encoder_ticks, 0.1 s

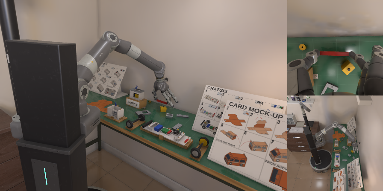R joints 4 53 -46 82 38 54 40, 670 -384 64, 26 -16 -95, -49 -87 1, 92, tips 0 -61 176, 30 115 165, 0 55 178, -30 113 167. Torso joints 690. Base. Camera -641 -450 539, 93 15 -33, 19 -98 7
2089,2653,1522,2986,2475,2666,2507,92,0,-61,176,30,115,165,0,55,178,-30,113,167,690,0,0,2048

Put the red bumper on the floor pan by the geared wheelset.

2090,2652,1522,2986,2474,2667,2507,77,0,-57,176,30,115,166,0,49,178,-30,117,164,690,0,0,2048
